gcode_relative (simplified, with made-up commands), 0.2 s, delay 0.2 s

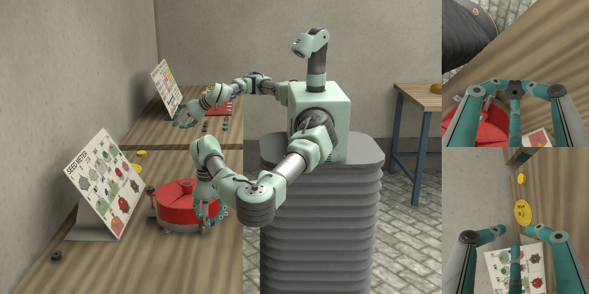R 557 -354 235, 79 -21 -58, -35 61 -71, 38, tips 0 -27 147, 23 14 146, -23 13 146. L 376 284 122, 0 0 -100, 12 99 0, 24, tips 0 19 145, 18 -10 146, -18 -10 145. Base. Camera 255 1487 844, 6 -93 -37, -100 -5 -3

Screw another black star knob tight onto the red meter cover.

T1 G91 G1 X0.0 Y0.0 Z0.0 A0.0 B0.0 C0.0 S37.5
T2 G91 G1 X10.0 Y-10.9 Z5.5 A0.3 B0.3 C14.6 S9.7
